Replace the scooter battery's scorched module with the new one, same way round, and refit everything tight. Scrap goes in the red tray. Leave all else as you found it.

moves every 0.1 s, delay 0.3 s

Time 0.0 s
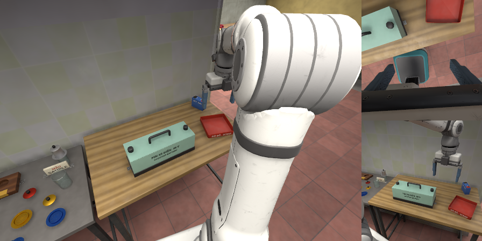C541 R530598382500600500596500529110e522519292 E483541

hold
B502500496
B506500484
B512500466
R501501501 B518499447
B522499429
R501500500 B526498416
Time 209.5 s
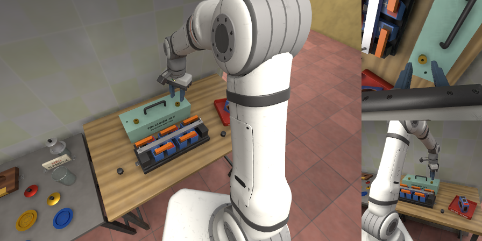C552 R490633379500600498413501550036e518527306 E508553

R500500500
R500504500501500500500
R500509500
R500515500501500500500
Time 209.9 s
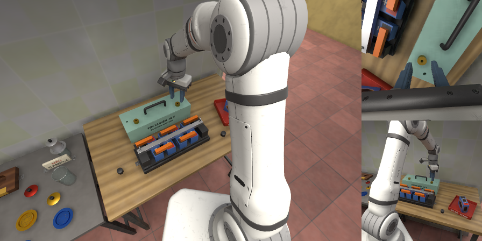C552 R490634379500600498413501549036e518527307 E508553

R500518501
R500516500
R500511499500501500500
hold
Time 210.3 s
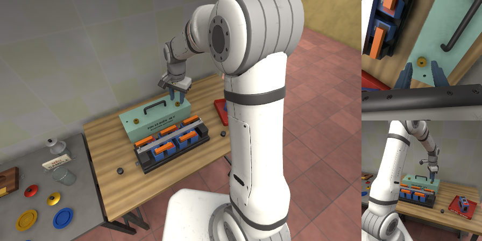C552 R490638380500600500413500549036e517528309 E508553

R500501500
hold
R500500500500500500464
R500500500
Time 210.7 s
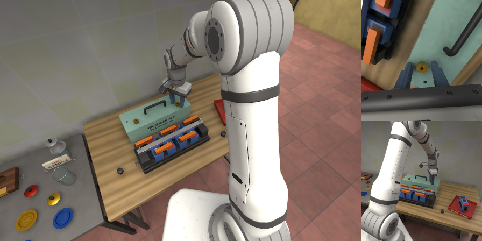C552 R490642380500600500413500549036e517529310 E508553

hold
hold
hold
hold
hold
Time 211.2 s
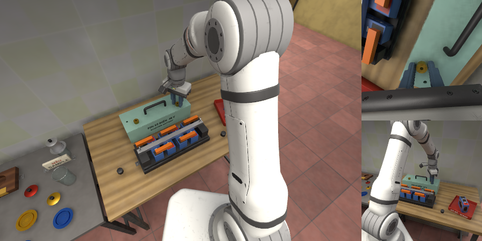C552 R490643380500600500413500549022e517529310 E508553

hold
R500494500
R501487498500499500500
R507480493500495500500
R515476485500490500500
R524479475500486500500
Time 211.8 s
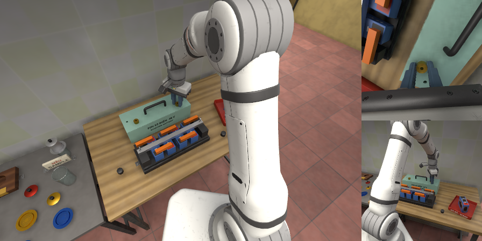C552 R490642380500600500413500549021e517529309 E508553

R531485467500484500500
R535491464500483500500
R536494464499482500500
R531498469499483499500
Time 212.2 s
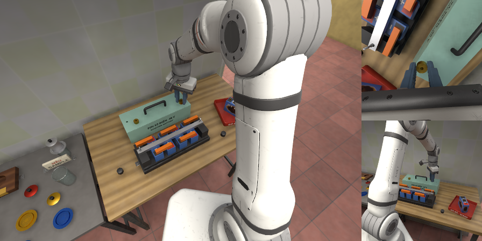C552 R496633373500600500407500537021e522523300 E508553

R524501475500485499500
R514505485500490499500
R507506493500495500500
R502505499
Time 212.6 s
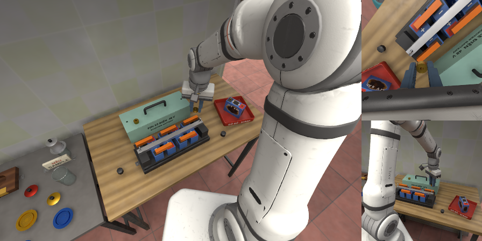C552 R510630359500600500401500512021e529517286 E508553

hold
hold
hold
R500500500
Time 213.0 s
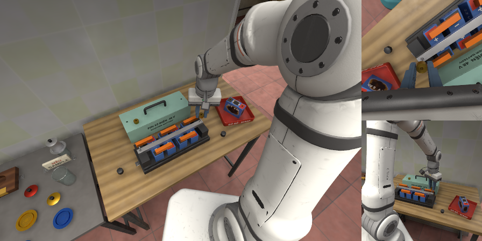C552 R515633354500600500400500502021e531516284 E508553

R500502500
R500503500
R500504500
R500505500
R500505500
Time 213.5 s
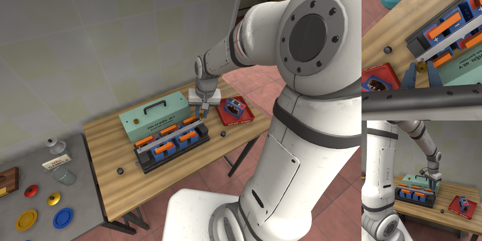C552 R514633355500600500400500502021e531516284 E508553

R500505500
R500505499
R500505500
R500504500
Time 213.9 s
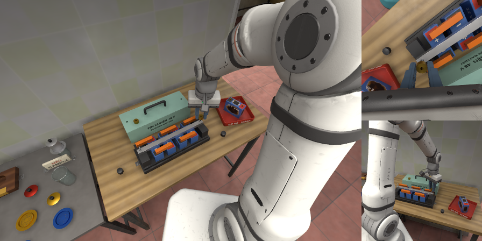C552 R514635355500600500400500502021e530517285 E508553

R500504500
R500505500
R500505500
R500505500
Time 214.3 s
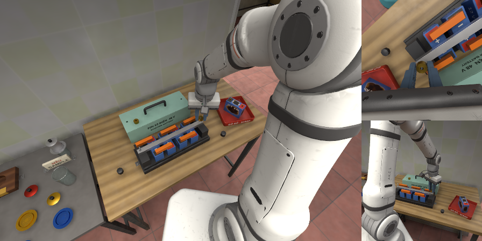C552 R514638354500600500400500502021e530517287 E508553

R500505500
R500505500
R500504500
R500503500
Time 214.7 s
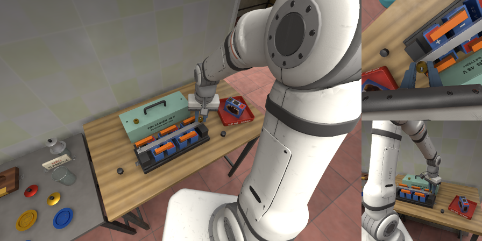C552 R514640355500600500400500502021e530518288 E508553

R500504500
R500500500
hold
hold
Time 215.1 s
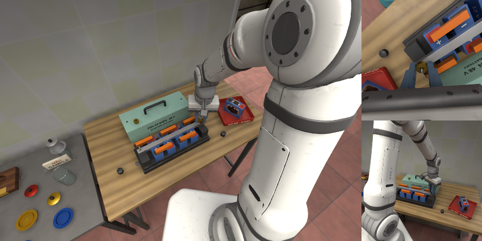C552 R514641355500600500400500502021e529518290 E508553

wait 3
R500500500500501500500
R500500500500516500500
R500501500500534500500
R500501500500543500500
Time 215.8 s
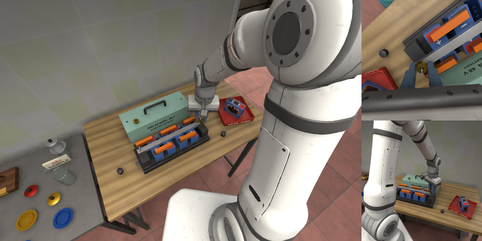C552 R515641355500600500400500503021e529518289 E508553

R500502500500546500500
R500502500500547500500
R500501499500546500500
R501501499500546501500
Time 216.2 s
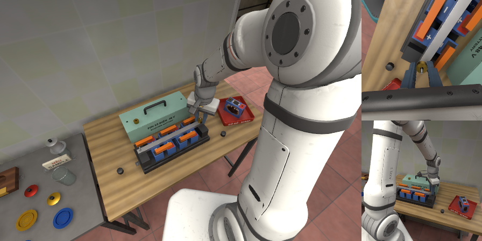C552 R514641355500600500418500557021e529518290 E508553

R501501499500546501500
R501501499500546500500
R501501499500546500500
R501502498500547500500
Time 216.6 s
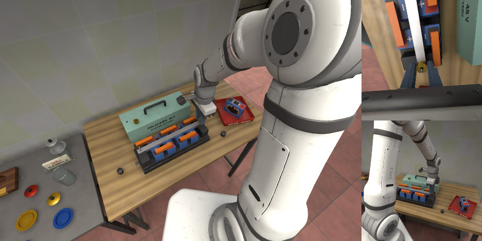C552 R514641355500600500465500594021e529518290 E508553

R501502498500547500500
R501502498500546500500
R501502498500546500500
R501502497500547500500
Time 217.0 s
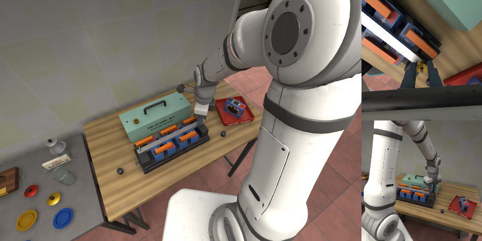C552 R514641355500600500533500594021e529518290 E508553

R501502497500547500500
R501501497500546500500
R500502497499546500500
R500502497499546501500
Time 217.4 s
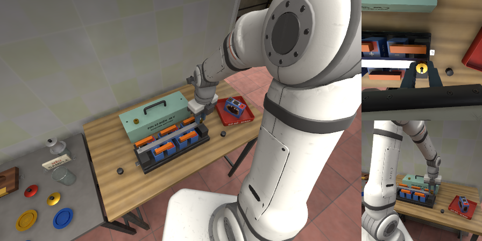C552 R514641355500600501586500552021e529518289 E508553

R500502497500546501500
R500502497499546501500
R499502497499546501500
R499501497499547501500
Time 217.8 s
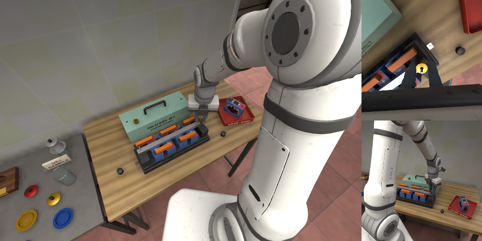C552 R515641355500600501599500486021e529518289 E508553

R499502497500547501500
R499502497500546501500
R498502497500546501500
R498501498500546501500
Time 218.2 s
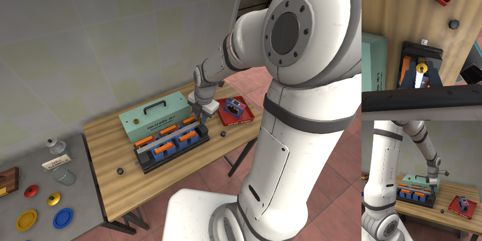C552 R515641355501600501567500426021e529518289 E508553

R498502498500546502500
R498502498500546501500
R498502498500547501500
R498501499500547501500
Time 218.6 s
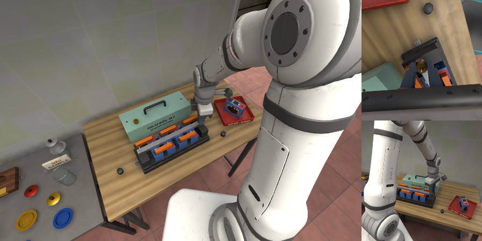C552 R515641355501600500505500400021e529518290 E508553

R498501499500546501500
R498502499501546501500
R499502499501540501500
R499502499500523500500
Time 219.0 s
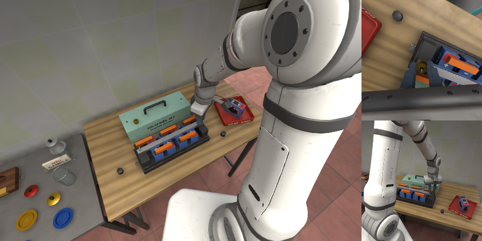C552 R515641355501600500440500420021e529518290 E508553

R499502499500508500500
hold
hold
R500500500500500500500
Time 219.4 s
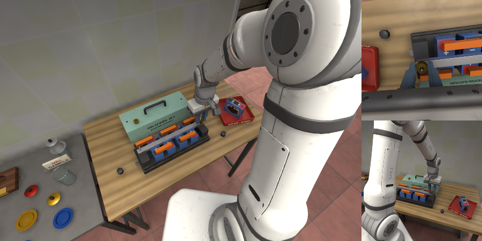C552 R515641355500600500411500455021e529518290 E508553

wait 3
R499501500500499500510
R499501500500495500508
R499502500499476500500
R499501500499456500500
R500500500500446500500
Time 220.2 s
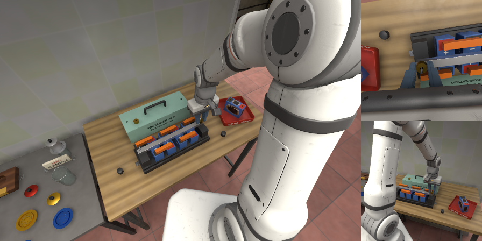C552 R515641355500600500411500455021e529518290 E508553

R500499499500445500500
R500499500500445500500
R500500500500444500500
R500500500500444500500
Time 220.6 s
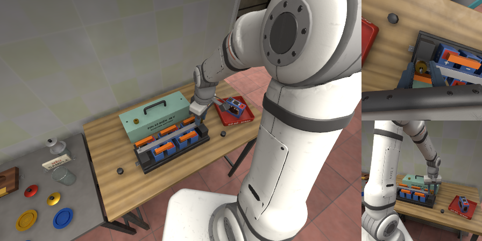C552 R514642355500600500447500415029e529518290 E508553

R500500500500445500500
R500499501500445500500
R500499500500444499500
R500499500500444499500
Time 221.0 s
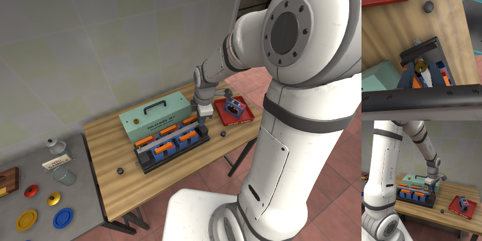C552 R514642355500600500536500407029e529518290 E508553

R500500500500445500500
R501500500500445500500
R500500500500445499500
R500499500500444499500
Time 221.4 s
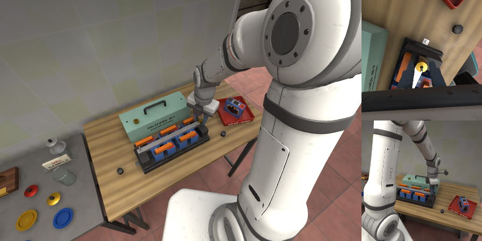C552 R514641355500600500589500454029e529518290 E508553

R500499500499444500500
R500500500499445500500
R500500500500445500500
R500500500500444500500
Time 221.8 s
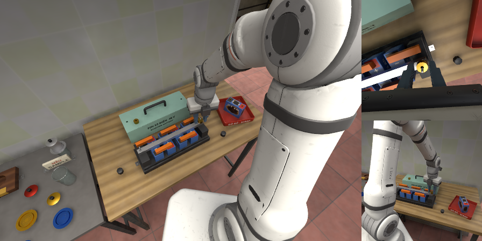C552 R514641355500600501594500534029e529518289 E508553

R500499500500444500500
R500500500500445499500
R500500500501445499500
R500500500500445500500
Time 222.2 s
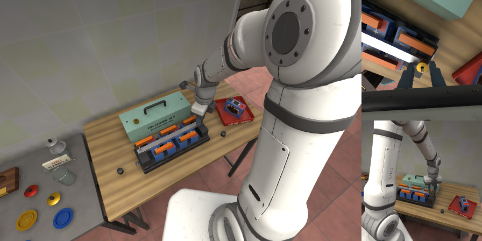C552 R514641355499600500539500592029e529518290 E508553

R500499500500445500500
R500499500500444500500
R500499500500444500500
R500500500500445500500
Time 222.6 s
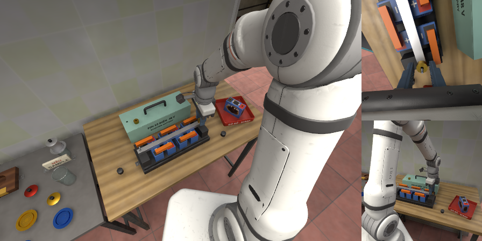C552 R514641355500600500459500591029e529518290 E508553

R500500500500449500471
R500500500500467500500
R500500500500491500500
R500500500500520500500
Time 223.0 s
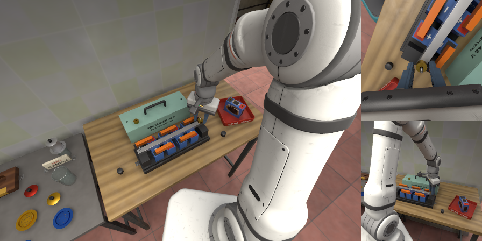C552 R514641355500600500405500531029e529518290 E508553

R500500500500544500500
R500500500500554500500
R500500500500556500500
R500500500500555500500
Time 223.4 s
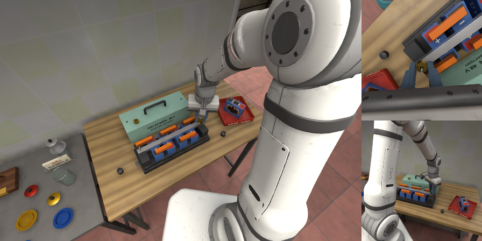C552 R514641355500600500401500515021e529518290 E508553

R500500500500555500500
R500500500500556500500
R500500500500556500500
R500500500500555500500
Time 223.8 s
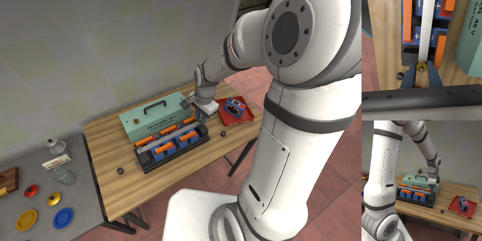C552 R514641355500600500452500588021e529518290 E508553

R500500500501555500500
R500500500501556500500
R500500500501556501500
R500500499501555501500
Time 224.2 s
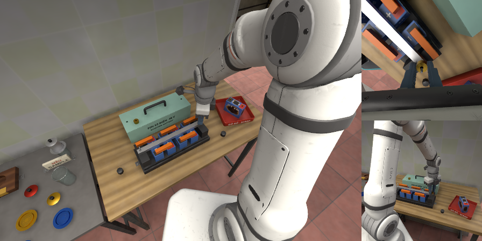C552 R514641355500600500522500598021e529518290 E508553

R500500499500555500500
R500500499500556500500
R500500499500556500500
R500500499500556500500
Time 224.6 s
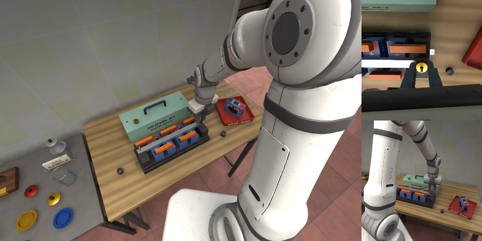C552 R514641355500600501587500550021e529518289 E508553

R500500499500555501500
R500500499500555501500
R499500499500556501500
R499500499500556501500
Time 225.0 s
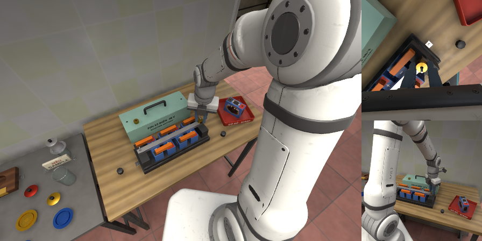C552 R515641355501600500595499469021e529518290 E508553

R499500499500555501500
R499500499501555501500
R499500499501556501500
R499500500501556501500
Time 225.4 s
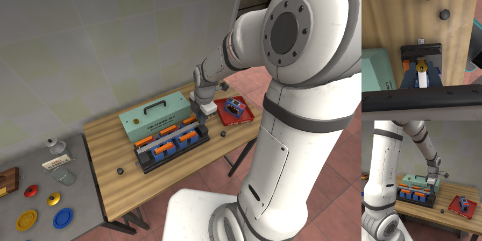C552 R515641355501600499532499405021e529518290 E508553

R499500500500555500500
R499500500500555500500
R499500500501552500500
R499500500501533500500
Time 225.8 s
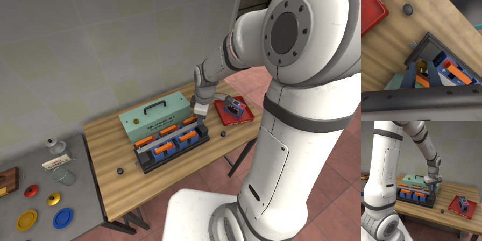C552 R515641355500600499452500412021e529518290 E508553

hold
R499500500500502500500
hold
hold
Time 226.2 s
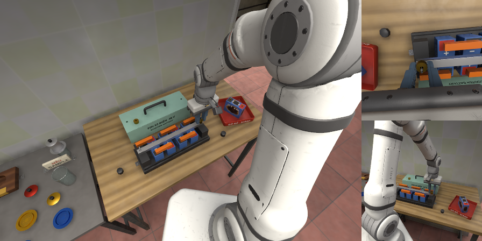C552 R514641355500600499411500454021e529518290 E508553

R499500500500499500510
R499500500500495500508
R500500500500476500500
R500500500500455500500
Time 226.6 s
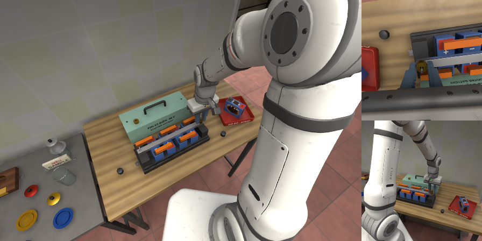C552 R514641355500600499411500455021e529518290 E508553

R500500500500446500500
R500500500500445500500
R500500500500445500500
R500500500500444500500
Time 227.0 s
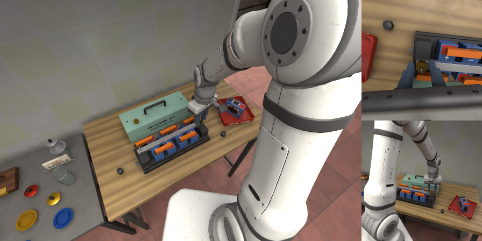C552 R514641355500600499431500428029e529518290 E508553

R500499500500444500500
R500499500500445500500
R500500500500445500500
R500500500500444500500
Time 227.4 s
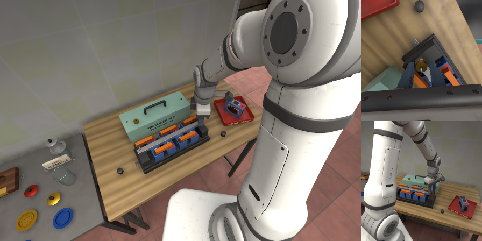C552 R514641355500600500506500400029e529518290 E508553

R500500500500444499500
R500500500500445499500
R500500500500445500500
R501500500500445500500
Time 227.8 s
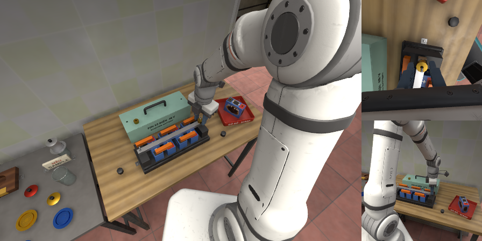C552 R514641355500600500578500437029e529518290 E508553

R500500500500445500500
R500499500500444499500
R500499500500444499500
R500500500500445500500
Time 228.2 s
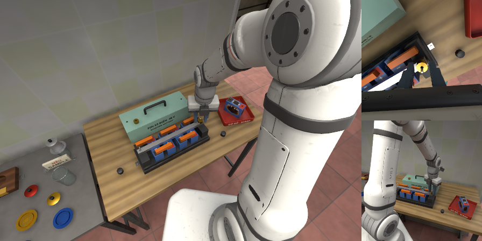C552 R514641355500600500599500514029e529518290 E508553

R500500500500445500500
R500500500500444499500
R500500499500444499500
R500500500500445500500
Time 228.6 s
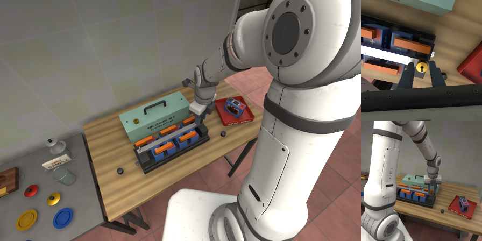C552 R514641355500600500556500583029e529518290 E508553

R500500500500445500500
R500500500500445500500
R500500500500444499500
R500499500500444499500
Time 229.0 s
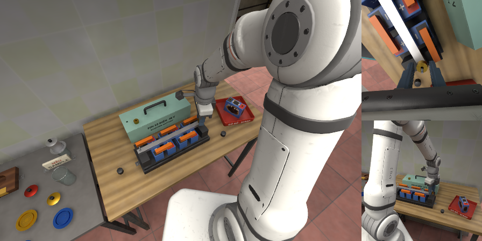C552 R514641355500600500477500597029e529518290 E508553

R500499500500445500500
R500500500500449500500
R500500500500467500500
hold
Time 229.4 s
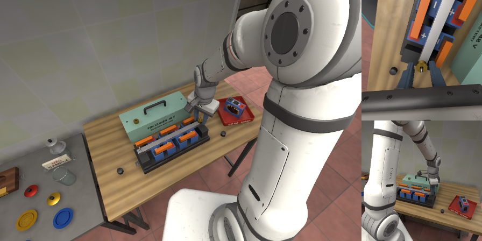C552 R514641355500600500413500549029e529518290 E508553

hold
R500500500500500500492
hold
hold
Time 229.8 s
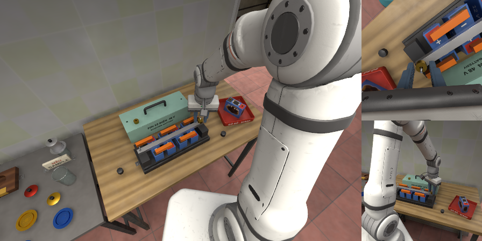C552 R514641355500600500400500502029e529518290 E508553

hold
R500500500500500500492
hold
R500500500500504500500
R500500500500523500500
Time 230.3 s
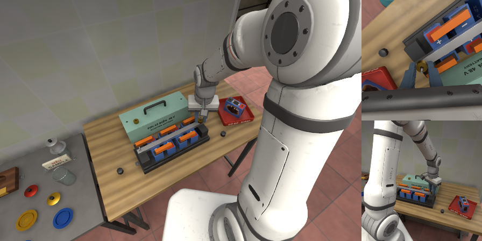C552 R514641355500600500400500501022e529518290 E508553

R500500500500544500500
R500500500500554501500
R500500500500555501500
R500500500500555501500
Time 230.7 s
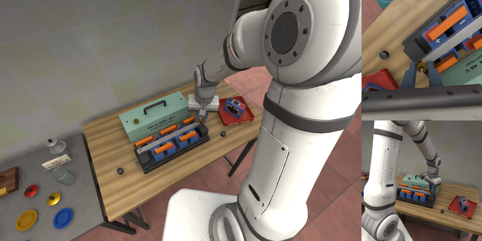C552 R515641355500600500401500516021e529518290 E508553

R500500500500556500500
R500500500500556500500
R500500500501555500500
R500500500501555500500
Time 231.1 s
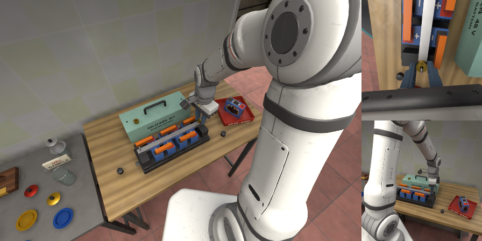C552 R515641355500600500443500582021e529518290 E508553

R500500500500556500500
R500500500500556501500
R500500500501555501500
R500500500500555500500
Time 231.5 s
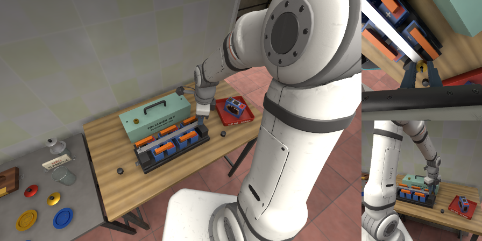C552 R515641355500600500532500595021e529518290 E508553

R500500500500556500500
R500500500500556500500
R500500500500555500500
R500500500500555500500
